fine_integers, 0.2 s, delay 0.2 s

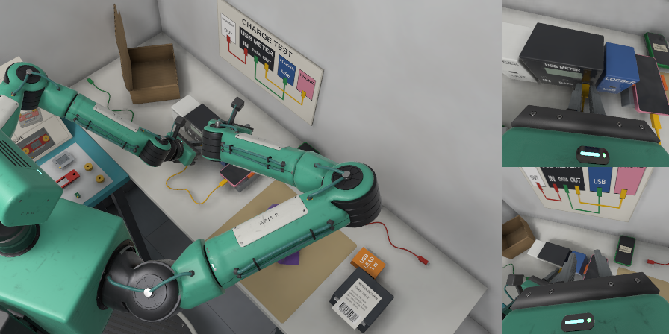R 610 -217 250, 77 1 -64, 1 -100 0, 36. L 635 -80 51, 68 -35 -65, -46 -89 0, 15. Base. Camera -152 -484 1301, 52 15 -84, 32 -95 2
61028,-21715,25044,-28429,-215,-13341,3585,63525,-7991,5136,26129,-6356,12024,1485,0,0,0

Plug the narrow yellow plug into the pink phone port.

61146,-21762,24956,-28425,-209,-13323,3585,64037,-8153,5101,26056,-6321,12163,0,-1,1,-1
